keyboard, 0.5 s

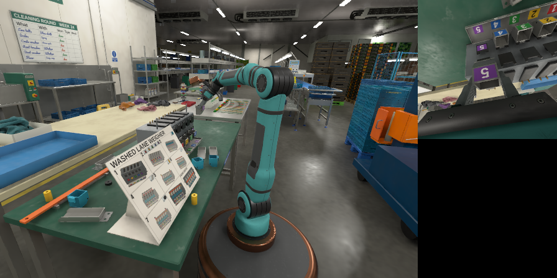R -50 263 1364, -55 82 15, -27 0 -96, 49. Base. Camera 531, 1 34 94, 100 -2 0

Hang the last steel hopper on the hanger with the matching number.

> a16 f99 w7 q1 x10
